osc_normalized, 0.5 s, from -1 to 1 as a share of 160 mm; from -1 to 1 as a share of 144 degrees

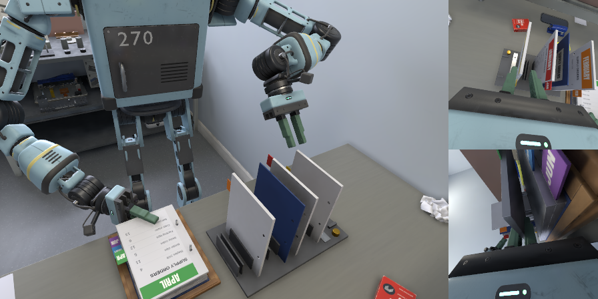R 450 -111 793, 72 70 -5, -5 -1 -100, 7. L 480 260 981, 69 9 -72, 13 -99 1, 26. Base. Camera 930 -164 1385, -71 35 -61, 40 91 7

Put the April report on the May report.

[0.000, 0.000, 0.000, 0.000, 0.000, 0.000, 1.00, 0.002, 0.010, -0.005, 0.000, -0.002, -0.003, 0.53, 0.000, 0.000, 0.000]
